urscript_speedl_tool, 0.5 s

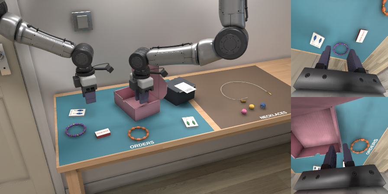R -20 548 900, 0 100 0, 57 0 -82, 21. L -227 520 870, 0 100 0, 42 0 -91, 45. Base. Camera 650, 0 52 86, 100 1 0

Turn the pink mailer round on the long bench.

speedl(in_tool([0.000, 0.001, 0.069, 0.00, 0.00, 0.01]), a=5) # right
rq_move(199) # right
speedl(in_tool([0.000, 0.000, 0.000, 0.00, 0.00, 0.00]), a=5) # left
rq_move(132) # left
set_base([0.000, 0.000, 0.000])
